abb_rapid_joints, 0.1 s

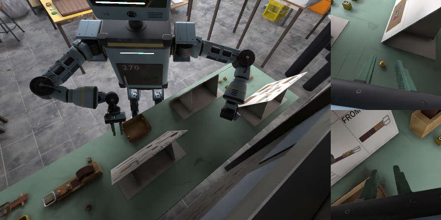R joints 93 38 -115 131 23 -78 -78, 407 -125 923, 63 9 -77, 15 -99 1, 31. L joints 86 81 -111 101 63 -99 -21, 222 614 884, -52 53 -68, 74 67 -4, 40. Torso joints 499. Base. Camera 818 120 1795, -55 3 -83, 1 100 3
T_ROB_R: MoveAbsJ [93.4,37.7,-114.9,131.5,22.9,-77.8,-78.3], vmax, fine, tool0;
T_ROB_R: g_MoveTo 30.9;
T_ROB_L: MoveAbsJ [85.5,81.3,-110.8,101.0,62.8,-99.3,-21.1], vmax, fine, tool0;
T_ROB_L: g_MoveTo 39.9;
Set_torso [498.8];
Set_base [0.0,0.0,0.0];

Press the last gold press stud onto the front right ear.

T_ROB_R: MoveAbsJ [93.5,37.8,-114.9,131.6,22.8,-77.8,-78.3], vmax, fine, tool0;
T_ROB_L: MoveAbsJ [83.9,80.5,-111.6,98.1,62.9,-98.8,-17.3], vmax, fine, tool0;
Set_base [0.0,-0.2,0.0];
